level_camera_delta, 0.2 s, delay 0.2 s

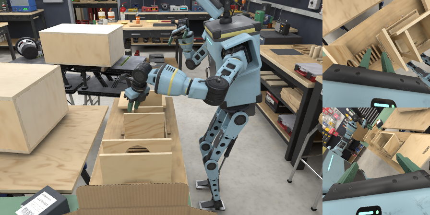R 104 390 1708, -28 38 -88, -78 45 44, 110. L -133 553 1038, -26 94 24, 69 1 73, 30. Base. Camera 1606, 0 47 88, 100 0 0

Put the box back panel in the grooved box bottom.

R500500500 L508501405501466502500 B500500500
